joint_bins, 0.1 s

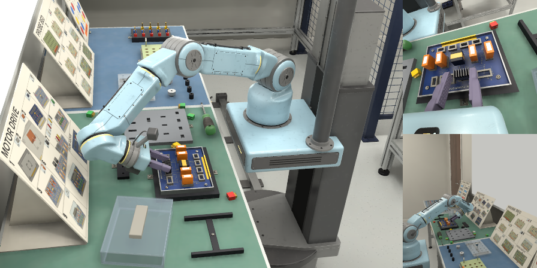R joints -29 64 10 58 -28 141 -19, 452 377 52, -88 1 -47, 1 100 0, 35. Torso joints 420. Base. Camera 562 1446 852, -16 -82 -54, -99 16 4

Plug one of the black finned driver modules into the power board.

128 128 128 128 128 128 128 148 128 128 128 128
